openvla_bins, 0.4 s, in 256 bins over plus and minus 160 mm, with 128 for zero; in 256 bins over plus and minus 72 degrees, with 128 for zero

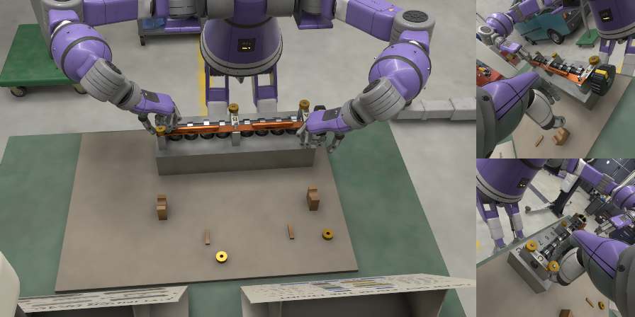R -191 -75 1176, -1 65 76, 93 -27 24, 19, tips 15 30 124, 23 64 125, 6 63 124, -10 43 56. L 193 -31 1139, -1 65 76, 94 27 -22, 35, tips 15 -22 124, 24 -72 125, 6 -72 125, -10 -41 66. Base. Camera 1001, 1 -65 -76

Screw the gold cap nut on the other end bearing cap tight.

128 128 128 128 128 128 12 128 128 128 128 128 128 128 128 128 128 128 128 131 157 120 129 110 107 93 128 128 128 128 128 128 128 128 128 128 128 128 128 128 128
